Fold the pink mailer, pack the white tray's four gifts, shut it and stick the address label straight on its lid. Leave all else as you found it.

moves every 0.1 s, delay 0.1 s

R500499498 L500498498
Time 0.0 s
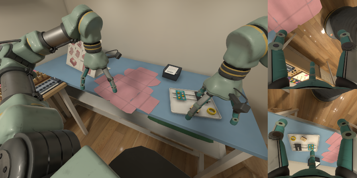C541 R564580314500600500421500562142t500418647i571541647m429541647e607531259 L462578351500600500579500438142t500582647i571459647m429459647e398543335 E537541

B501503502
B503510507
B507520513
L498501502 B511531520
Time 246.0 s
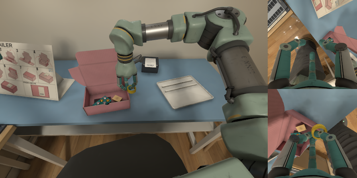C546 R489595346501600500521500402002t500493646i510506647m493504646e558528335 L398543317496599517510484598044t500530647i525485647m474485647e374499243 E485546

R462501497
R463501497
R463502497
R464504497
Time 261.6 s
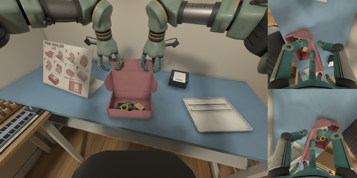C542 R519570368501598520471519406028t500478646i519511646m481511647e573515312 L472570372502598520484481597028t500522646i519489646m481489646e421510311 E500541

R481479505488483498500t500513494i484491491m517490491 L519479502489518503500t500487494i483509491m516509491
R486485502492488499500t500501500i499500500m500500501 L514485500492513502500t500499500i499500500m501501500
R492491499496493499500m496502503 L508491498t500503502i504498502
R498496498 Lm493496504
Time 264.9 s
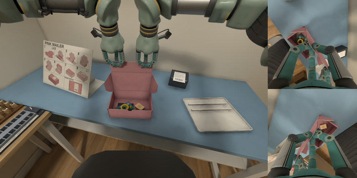C542 R512563363503595532493532406000t500490646i506504646m494504646e570509310 L479564366502595532507468594000t500507647i506494646m494495646e422504308 E500541

R499514479523500499500 L498515479523500498500
R499517481523500498500 L498518480523500499500
R499518483523500498500 L498519482523500498500
R499519483523500498500 L498520483523500498500
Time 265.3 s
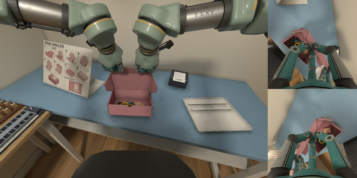C541 R511567358505582557494557418000t500490646i506504646m494504646e576507307 L478567360504582557507443582000t500508647i506495646m494495646e413502303 E500541

R499519485524500499500 L498521485523500498500
R499519486524500499500 L499521486523500499500
R499520488524500499500 L499522488524500499500e521505513
R499516491520500499500 L499519490520500498500e525503512
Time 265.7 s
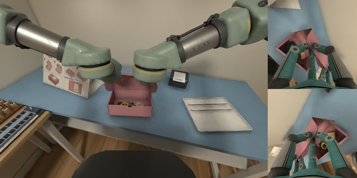C541 R511573353506563577495577437000t500490646i506504646m494504647e572506308 L478573356505564577505423564001t500507647i506494646m493494646e412503303 E500541

R499510494 L500513494513500498500
L500506497
hold
hold
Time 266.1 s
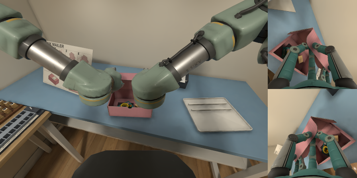C542 R511577352507552585496586449000t500491646i506505646m495505647e564506310 L478576355507551586504414551001t500508647i506493647m494493646e419503305 E500541

hold
hold
R500499498498500500500 L500501498497500500500m510508493
R500500497496500500500t500500498i498497496m503497496 L500502497495500501500t500498497i498504496m502504496
R500504496494500500500t500484501i513506500m486506500 L500506496493500501500t500515500i514495500m487495500
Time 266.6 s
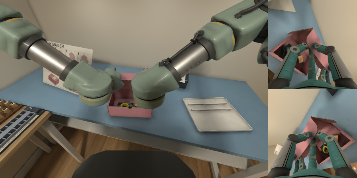C542 R511577352507552585496585448001t500490646i507505646m495505647e564506310 L478576354507552585504414552001t500508647i506493647m494493646e419503305 E500541

R500509495493500500500t500473501i525513500m474513500 L500512495492500501500t500523500i525488501m475489501
R500514496493500501500i525514501m473514501 L500516496492500500500t500527500i526487501m474487501
R500515496493500501500t500486500 L500516497492500500500t500522498i517491500m483491500
R500515498492500501500m492504500 L500516498492500500500t500515499m493496500
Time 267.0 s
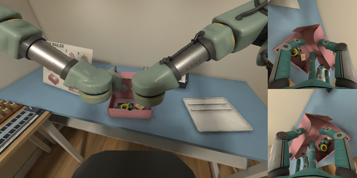C542 R511580350506559581495581441052t500465647i529517646m471517647e566508310 L478580353506559581504419559052t500535647i529483647m471483647e418504306 E500541

R500515499492500500500t500498500 L500515499492500501500t500509499i502499500
R501515501492500500500 L500514500493500501500t500502500
R501515502493500501500e506512505 L501513502493500501500t500495501
R501514503492500501500 L501513503493500500500t500493501
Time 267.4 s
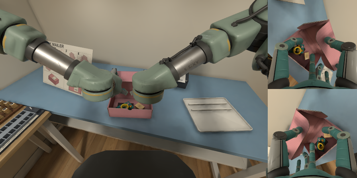C542 R511586350506566575495576435062t500461647i534519646m467519647e568512312 L477586353505566575505425566065t500545646i533481647m467481647e417507308 E500541

R501513503493499501500 L501512503493500500500e498508504
R500509501493500500500 L500509501493500500500t500495500e498505503
R500504498493500500500 L500505499493500501500
R500493495489500500500 L499495495489500501500t500496500
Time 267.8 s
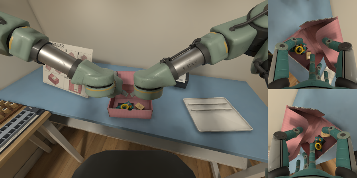C542 R511590351505572569495570428061t500461647i534519646m467519647e570515313 L478590353505571570505430571061t500539647i533481647m467481647e416510309 E500541

R500483491484500501500 L499485491484500501500
R500475489480500502500 L499476489480500501500
R500471488478500502500 L500471489478500501500
R501468491478500502500 L499467491477500501500t500501500
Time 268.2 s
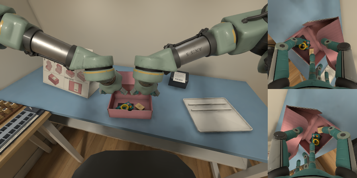C542 R511586348505583555494556417061t500461647i534519646m466519647e574514312 L477586351504583556506444583059t500536647i533481647m467481647e414507306 E500541

R503464495478500502500 L497464495477500501500
R505460499479500502500 L495460499478500501500
R507460501481500501500 L494460502480500501500t500501500
R505470501487499501500 L496470501486501501500t500501500
